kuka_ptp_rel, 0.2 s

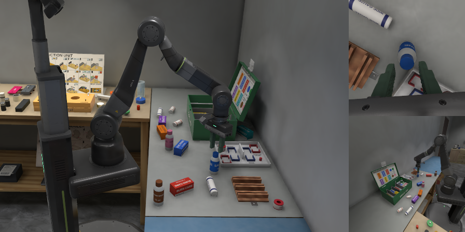R joints 27 32 89 0 59 -41, 449 -270 927, 0 0 -100, -25 97 0, 37. Torso joints 408. Base. Camera -279 -1318 1642, 41 81 -42, 90 -43 4

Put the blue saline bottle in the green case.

PTP_REL {A1 -0.06, A2 1.47, A3 1.00, A4 -0.01, A5 -2.47, A6 0.07}
